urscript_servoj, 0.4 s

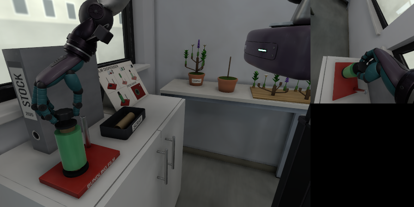R joints 22 59 39 98 -31 8 -24, 573 150 178, -2 0 -100, 66 75 -1, 33, tips 12 23 124, 22 71 125, 4 71 125, -12 64 122, -27 66 109. Torso joints 847. Base. Camera 293 467 344, 19 -91 -36, -98 -19 -1
servoj([0.3817, 1.0338, 0.6885, 1.7051, -0.5456, 0.1353, -0.4192])
rq_move(166)
set_thumb([0.012, 0.023, 0.124])
set_index([0.022, 0.071, 0.125])
set_middle([0.004, 0.071, 0.125])
set_ring([-0.012, 0.064, 0.122])
set_little([-0.027, 0.066, 0.109])
set_torso([0.847])
set_base([0.000, 0.000, 0.0000])

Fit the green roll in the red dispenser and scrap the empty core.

servoj([-0.3393, 0.8371, -0.0831, 1.8238, 0.0569, -0.1493, 0.0715])
rq_move(206)
set_thumb([0.019, 0.056, 0.113])
set_index([0.020, 0.051, 0.119])
set_middle([0.004, 0.060, 0.122])
